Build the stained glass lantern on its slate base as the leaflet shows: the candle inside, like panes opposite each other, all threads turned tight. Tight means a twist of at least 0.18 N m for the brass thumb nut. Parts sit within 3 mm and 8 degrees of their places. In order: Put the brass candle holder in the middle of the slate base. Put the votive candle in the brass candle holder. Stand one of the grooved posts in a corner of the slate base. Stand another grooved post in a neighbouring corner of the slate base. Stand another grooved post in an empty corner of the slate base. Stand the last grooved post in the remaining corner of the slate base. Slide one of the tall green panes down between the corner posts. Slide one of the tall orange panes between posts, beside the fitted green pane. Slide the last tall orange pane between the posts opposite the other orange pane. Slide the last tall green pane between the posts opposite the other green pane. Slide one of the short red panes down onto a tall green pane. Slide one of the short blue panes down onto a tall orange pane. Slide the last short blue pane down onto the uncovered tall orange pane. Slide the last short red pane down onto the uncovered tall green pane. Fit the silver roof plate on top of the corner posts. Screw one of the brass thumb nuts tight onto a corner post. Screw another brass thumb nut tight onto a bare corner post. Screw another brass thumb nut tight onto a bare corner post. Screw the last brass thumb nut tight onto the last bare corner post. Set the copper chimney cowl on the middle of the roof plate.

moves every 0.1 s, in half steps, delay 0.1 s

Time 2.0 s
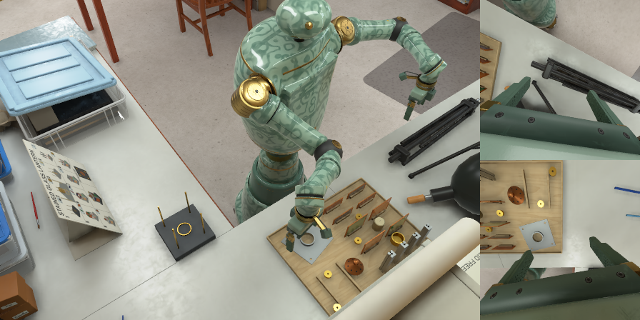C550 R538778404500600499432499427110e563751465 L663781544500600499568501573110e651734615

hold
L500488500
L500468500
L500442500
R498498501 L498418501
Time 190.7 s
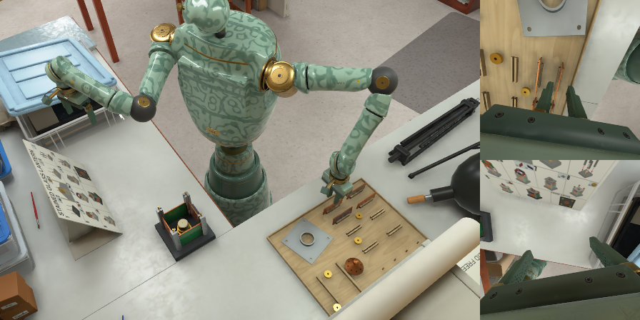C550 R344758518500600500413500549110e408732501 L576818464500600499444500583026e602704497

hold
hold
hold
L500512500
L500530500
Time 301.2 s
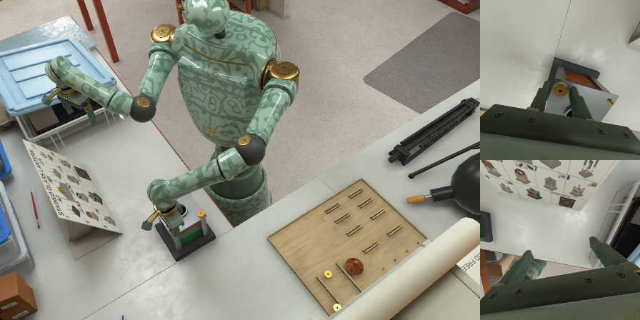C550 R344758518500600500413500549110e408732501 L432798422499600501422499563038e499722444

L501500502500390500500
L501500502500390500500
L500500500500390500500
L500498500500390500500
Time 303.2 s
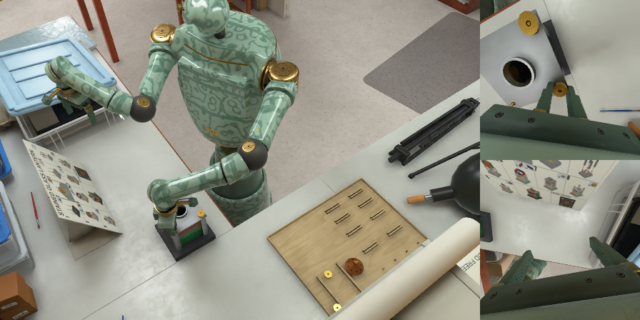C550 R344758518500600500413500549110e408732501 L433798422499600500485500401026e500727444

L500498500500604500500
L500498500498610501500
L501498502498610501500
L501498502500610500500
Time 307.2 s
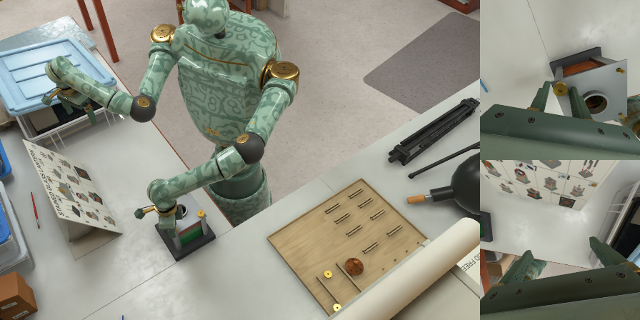C550 R344758518500600500413500549110e408732501 L433798422500600500474500597038e498720444

L501500502500390500500
L500500500501390502500
L500498500500390500500
L501498502500388500500
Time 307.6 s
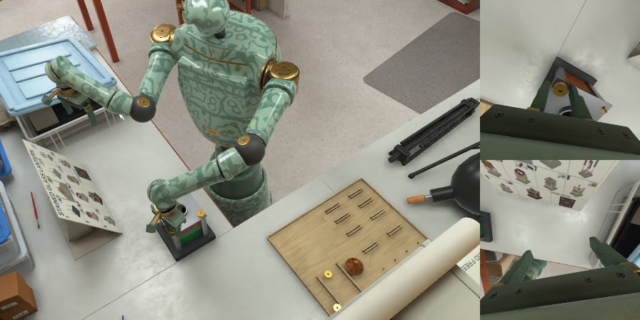C550 R344758518500600500413500549110e408732501 L433798422499600501411499546038e499722444

L499500503500390500500
L500500500500390500500
L501500502500390500500
L501498502500390500500
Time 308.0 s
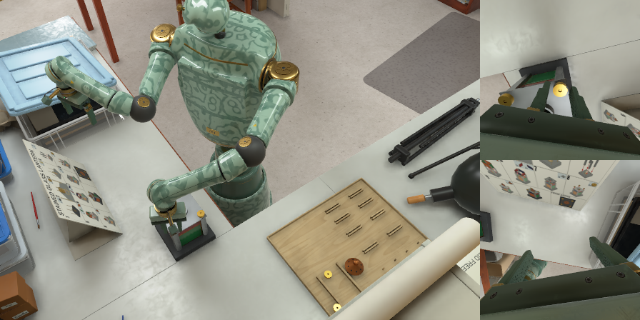C550 R344758518500600500413500549110e408732501 L432798422499600500406499466038e499723444

L501498502500390500500
L500498500500390500500
L500500500500388500500
L500500500500392500500
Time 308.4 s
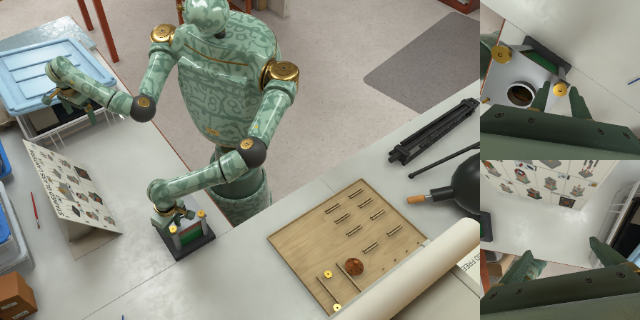C550 R344758518500600500413500549110e408732501 L432798422499600500462500408038e500725444

L501498502500400500500
L501498502500438500500
L501500502500478500500
hold
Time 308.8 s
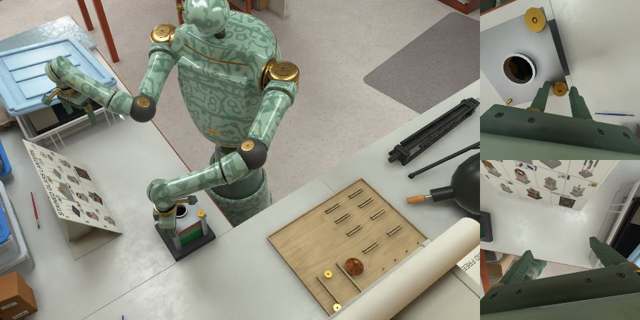C550 R344758518500600500413500549110e408732501 L433798422499600500509500400038e500727444

hold
L500498500500532500462
L500498500500566500500
L500500500500590500500
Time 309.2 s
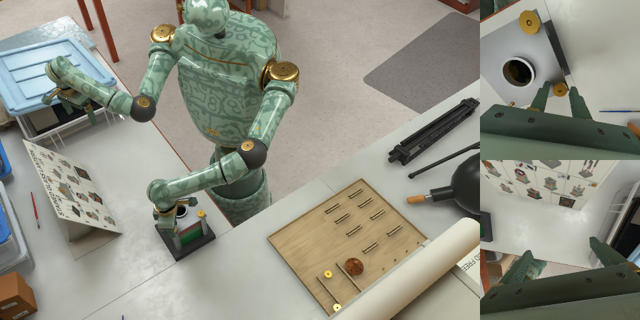C550 R344758518500600500413500549110e408732501 L432798422499600500485500401038e500726444

L501500502500604500500
L501498502500610500500
L500498500500610500500
L501498502498610501500
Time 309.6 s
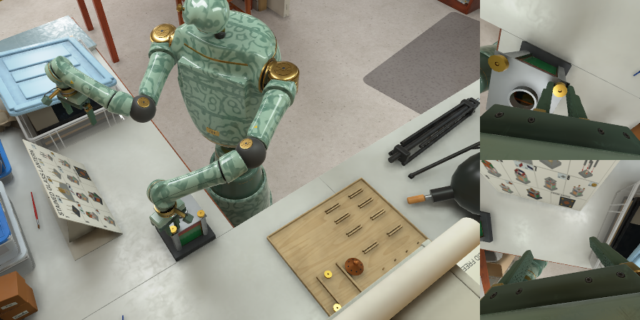C550 R344758518500600500413500549110e408732501 L432798422499600500419500442026e499724444

L501498502498612501500
L501498502500612500500
L501498502500610500500
L501498502500610500500
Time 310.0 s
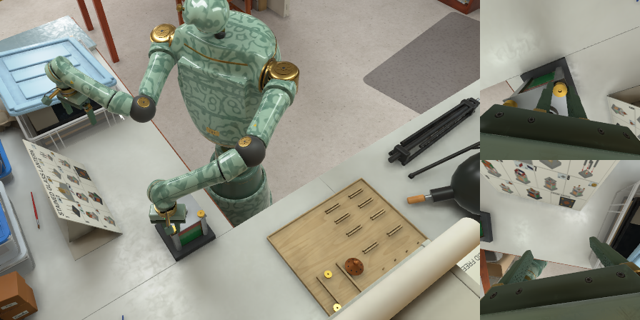C550 R344758518500600500413500549110e408732501 L432798422499600500402499521026e499722444

L503498501499610498500
L503498501499612498500
L503498501498612501500
L503498501498610501500
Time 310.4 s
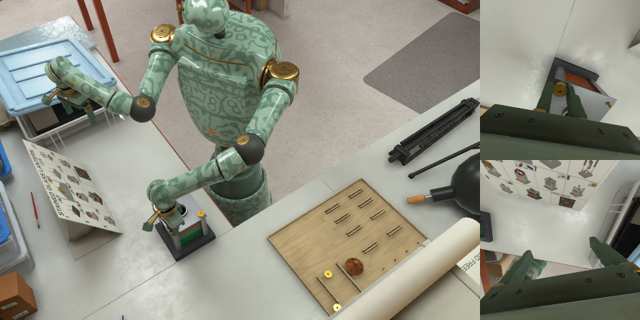C550 R344758518500600500413500549110e408732501 L432798422499600500449499586026e498721444

L503498501499610498500
L503498501499610498500
L503498501499610498500
L503498501497610499500
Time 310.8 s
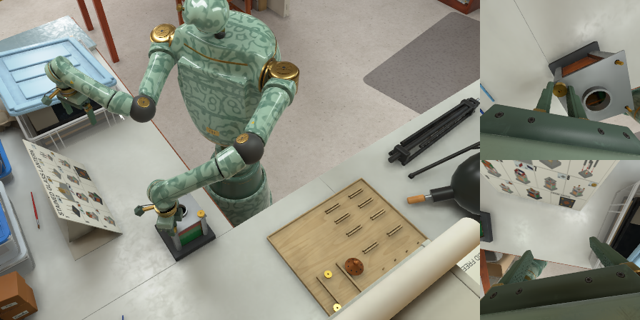C550 R344758518500600500413500549110e408732501 L432798422499600501529500596026e498720444

L503498501498610501500
L503498501500610500500
L503498501499612498500
L502498499497612499500
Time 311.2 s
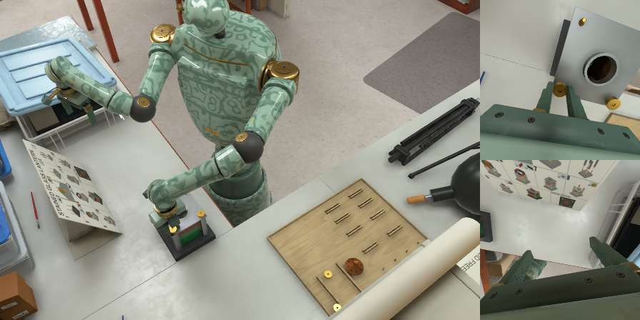C550 R344758518500600500413500549110e408732501 L432798422499600501590500544026e497719444

L502498499498610501500
L502498499500608500500
L502498499500600500500
L502498499500562500500
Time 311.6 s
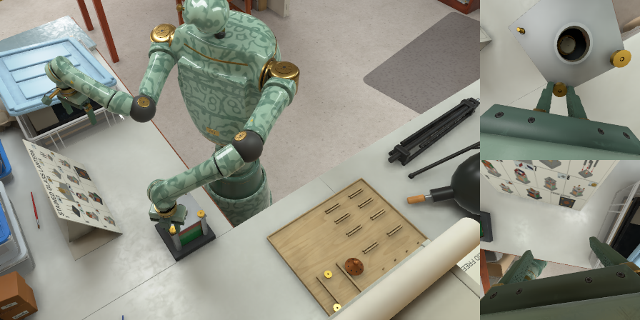C550 R344758518500600500413500549110e408732501 L432798422499600501594501466026e497718445

L502496499498522501500
hold
hold
L502496499500466500512
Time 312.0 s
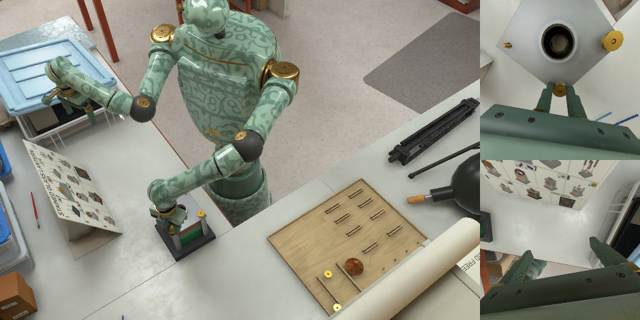C550 R344758518500600500413500549110e408732501 L432798422499600500590501457026e497718445

L502496499500432500500
L502498499500408500500
L501500502500394500500
L499500503500390500500
